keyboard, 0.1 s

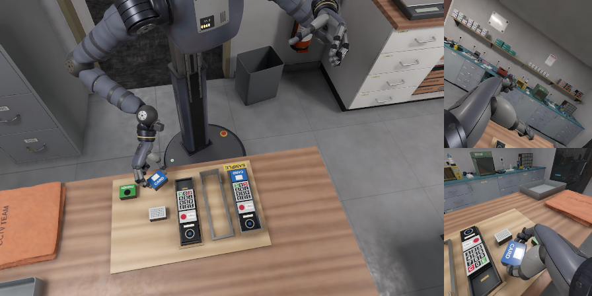R -223 928 472, 45 79 -42, -68 0 -73, 52, tips 15 12 124, 24 79 125, 6 79 126, -10 43 56, -22 42 51. L 224 458 589, -68 23 -70, -66 24 72, 96, tips 15 12 123, 21 -106 124, 4 -106 125, -13 -107 122, -28 -104 102. Camera 1011, 1 84 54, 100 -1 0

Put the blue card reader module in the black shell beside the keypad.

R> d3 q4 x15
